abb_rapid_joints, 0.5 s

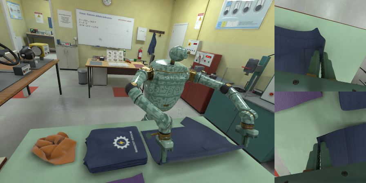R joints 94 39 -101 71 -121 69 110, 660 -289 873, 35 0 -94, -94 3 -35, 4. L joints 94 41 -102 64 -113 67 98, 669 341 872, 34 -1 -94, 94 -1 34, 6. Torso joints 291. Base. Camera 1031 -621 1459, -86 30 -41, 28 95 13
T_ROB_R: MoveAbsJ [94.1,38.8,-100.8,71.2,-121.1,69.3,110.2], vmax, fine, tool0;
T_ROB_R: g_MoveTo 4.1;
T_ROB_L: MoveAbsJ [94.4,40.8,-102.0,63.8,-113.4,66.6,97.6], vmax, fine, tool0;
T_ROB_L: g_MoveTo 6.4;
Set_torso [290.5];
Set_base [0.0,0.0,0.0];

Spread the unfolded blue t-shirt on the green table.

T_ROB_R: MoveAbsJ [91.9,37.1,-100.1,67.4,-121.1,66.5,109.7], vmax, fine, tool0;
T_ROB_R: g_MoveTo 0.9;
T_ROB_L: MoveAbsJ [92.1,38.0,-101.0,58.5,-112.2,64.5,95.8], vmax, fine, tool0;
T_ROB_L: g_MoveTo 7.5;
Set_base [-0.2,0.0,0.0];
